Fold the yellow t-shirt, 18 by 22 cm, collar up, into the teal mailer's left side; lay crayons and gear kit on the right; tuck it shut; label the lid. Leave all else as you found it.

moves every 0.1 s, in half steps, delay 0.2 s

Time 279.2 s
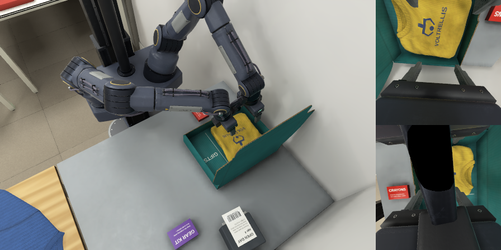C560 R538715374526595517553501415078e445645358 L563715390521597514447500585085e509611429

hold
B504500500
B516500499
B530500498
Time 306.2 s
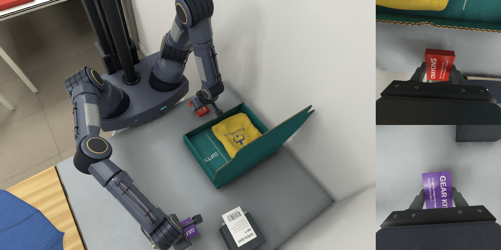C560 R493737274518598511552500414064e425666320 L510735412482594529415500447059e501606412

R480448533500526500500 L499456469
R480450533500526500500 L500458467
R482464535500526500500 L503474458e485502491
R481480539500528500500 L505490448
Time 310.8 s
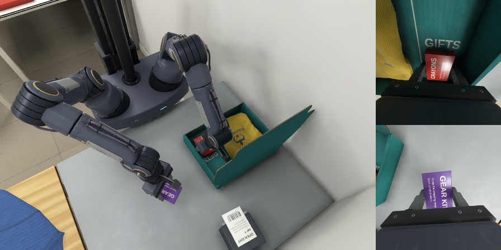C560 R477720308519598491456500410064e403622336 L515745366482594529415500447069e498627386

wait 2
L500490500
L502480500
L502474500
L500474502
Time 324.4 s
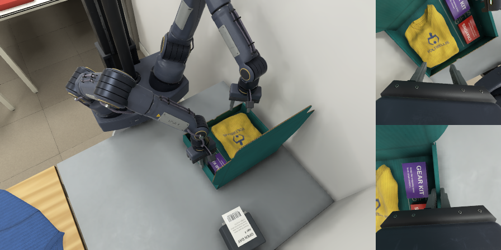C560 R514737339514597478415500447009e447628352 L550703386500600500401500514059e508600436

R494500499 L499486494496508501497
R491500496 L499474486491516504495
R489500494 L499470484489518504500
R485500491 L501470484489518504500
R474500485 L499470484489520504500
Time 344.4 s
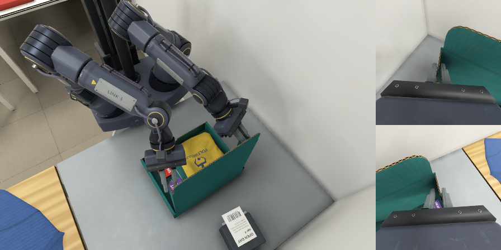C560 R484679297515576437402500478019e410603363 L547679337561568459444501417017e453613408

R496500501500486500504 L501498504504518503503
R496500501500486500500 L501498504504518503500e544476524
R496498501500486500504 L501498504503518505504
R498498500500486500500 L501498504503518505500
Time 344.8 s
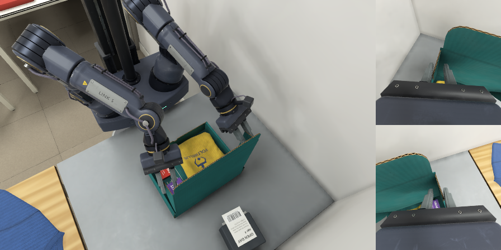C560 R484679297522576439406500467026e406603363 L548679338553570453433501426026e464605414

R498498502500488500503 L501498504502518502504
R496498501500486500500 L501498504502518502500
R496498501500486500500 L501498504504518503500
L501498504
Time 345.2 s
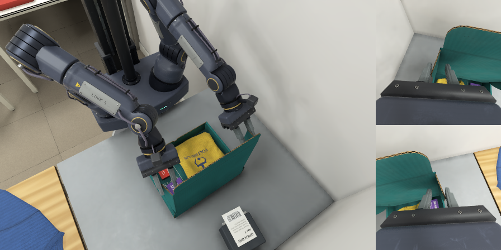C560 R483679296527577442410500457034e402603362 L548679338544573448423501436035e474601420

L501498504500504502500
hold
L498500502500500500500
hold
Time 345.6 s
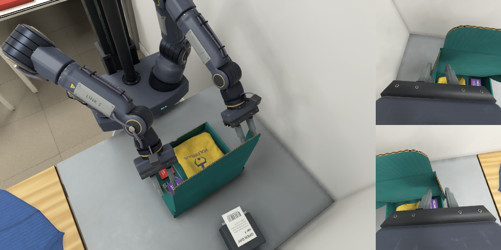C560 R483679296531577444412500452034e400603362 L548678339539574445418500443034e481599424

L498498502
L500498502
R500498502500500500540 L500498502500500500540
R500498502500500500540 L500498502500500500540
R500498502500500500540 L500498502500500500540
R500498502500500500540 L500498502500500500540
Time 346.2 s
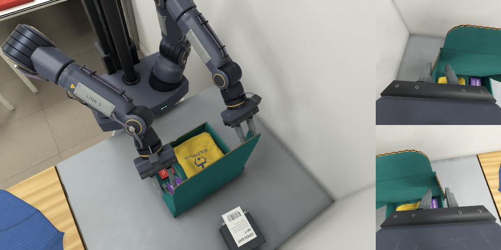C560 R483679296531577444412500452034e400603362 L548679339538574445418500443035e481599424

R500498502500500500533 L500498502500500500529
hold
hold
R498500502
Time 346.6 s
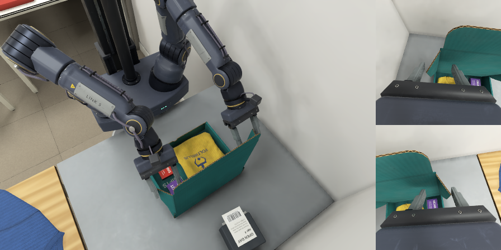C560 R483678296531577444412500452072e400603362 L548678339538574445418500443074e481599424

hold
hold
hold
R500498502
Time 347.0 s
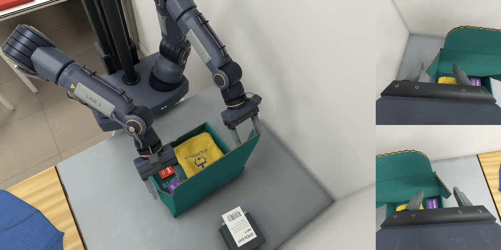C560 R483679296531577444412500452076e400603362 L549678339538574445418500443076e481599424

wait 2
R492486513500498500495 L489484514500502500495
R486472524500496500500 L483466527500504500500
R482464531498496498500 L480458533500504500500e480488543
R483466529500496500500 L480458531500504500500e480490541
R483466525500496500500 L481460529500504500500e482492542
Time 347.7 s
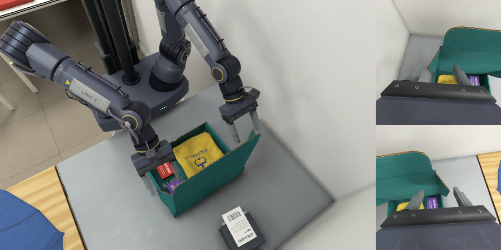C560 R481675299532577444413500450076e397602364 L546674342537574444417500445076e479598428

R483468525500494500495 L481462527500506500495
R484476522500490500500 L481468513500516500500
R484482511500484500495 L482472499502526500495
R487492504500478500500 L483478491502530500500
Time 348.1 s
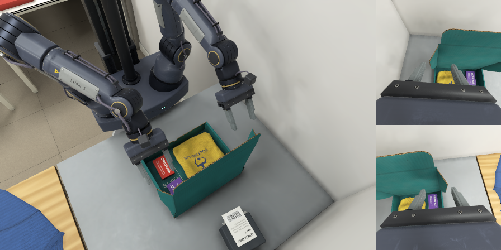C560 R477668305535576446415500447066e390600369 L542666348534574443414500449066e476596438

R488498500500474500495 L484478489502532500495
R486498500498474498500 L483476491502532500500
R486498500498474498495 L481476493502532500495
R486498500498472500500 L481478493502532500500
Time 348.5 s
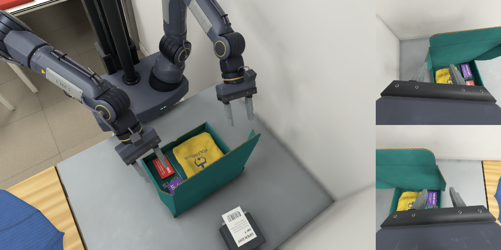C560 R474667305543576452426500433056e384600371 L538661345520575438405501470056e485595445

R486498500500472500495 L481478493502532500495
R484498499500472500500 L481476493500534502500
R484498499498472498495 L481476493500532502495
R486498500498472498500 L484482489500532500500
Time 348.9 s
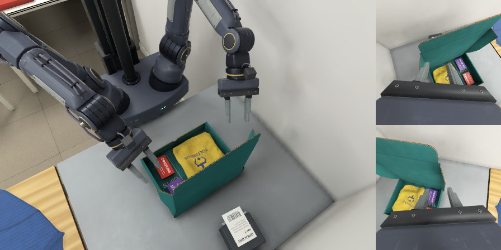C560 R471667305553576462441501420046e380600372 L534656343505577436400501494046e493595448

R486498500498472500495 L483488483500532500496
R486500500498472500500 L483490479500530500500
R486500500498472498495 L483490481500530500500
R489500496498470498500 L485490481500530500500
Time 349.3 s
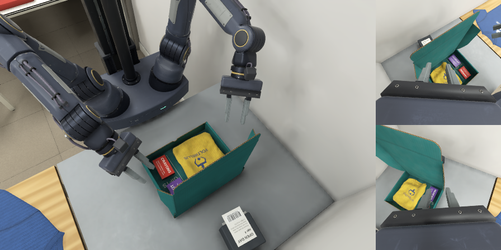C560 R468666304561575472458500409036e378601372 L531653340489577437402500518037e497596444

R495504493500470498495 L485490483500530500497
R498506489500470498500 L485490481500532500500
R500508490500470498495 L485490483500530500500
R500508490500470498500 L485488483500530500500e506514452
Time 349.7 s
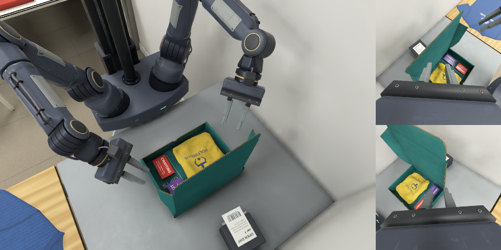C560 R467667302566574486479501402026e377603368 L528651335475577441408500540034e499597436

R498508489498470500495 L487488483500530500496
R498508489498470500500 L487490483500530500500
R498508489500470498495 L487490483500530502500
R498508489500470498500 L492494478500524502500
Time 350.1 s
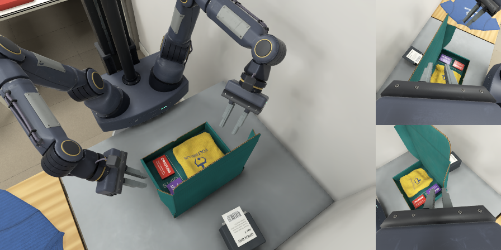C560 R466669300568573502502500400016e378607359 L525649331462577449420500560030e501600426

R496508489500470498497 L497500473500518500500
R496508489500470498500 L499502469500516500500
R498506489500470498500 L499502469498514500500
R498506489500470498500 L499502469498514500500
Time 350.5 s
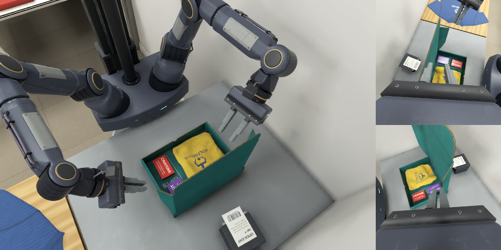C560 R466671297567572518525501403007e380612349 L523648325453577457432500573030e505605416

R498508489500470498497 L499502469500516500500
R496508489500470498500 L502504468500516500500
R496506491500472498500 L501502472500514502500
R497504495500484500500 L500500486
